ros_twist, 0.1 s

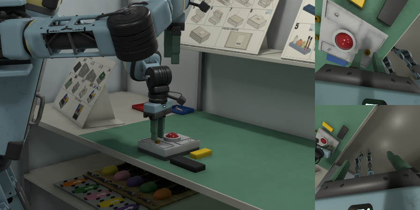R 445 -168 1172, 0 0 -100, 0 -100 0, 110. L 461 159 850, 1 1 -100, -65 -76 -1, 30. Base. Camera 214 -1504 1362, 14 96 -23, 99 -14 2

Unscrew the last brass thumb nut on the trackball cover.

right_twist: {linear: {x: 0.000, y: 0.000, z: 0.000}, angular: {x: 0.00, y: 0.00, z: 0.00}}
right_gripper: {position: 0.110}
left_twist: {linear: {x: 0.002, y: -0.001, z: -0.030}, angular: {x: -0.02, y: 0.03, z: -0.01}}
left_gripper: {position: 0.012}
cmd_vel: {linear: {x: 0.000, y: 0.000}, angular: {z: 0.00}}
